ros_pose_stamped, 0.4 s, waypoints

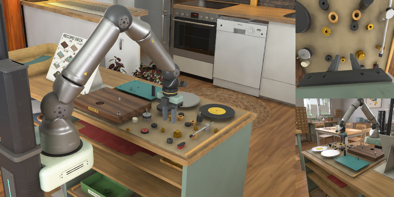R 516 -146 65, 0 0 -100, 0 -100 0, 34. Base. Camera -681 -1052 784, 70 60 -38, 66 -75 1
pose: {position: {x: 0.5158, y: -0.1463, z: 0.0647}, orientation: {x: 1.000, y: -0.001, z: -0.001, w: 0.000}}
gripper: {position: 0.0340}
base: {forward: 0.0000, left: 0.0000, turn_left: 0.000}

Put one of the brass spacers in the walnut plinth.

pose: {position: {x: 0.4880, y: -0.1366, z: 0.0632}, orientation: {x: 1.000, y: 0.000, z: 0.000, w: 0.000}}
base: {forward: 0.0000, left: 0.0006, turn_left: 0.000}
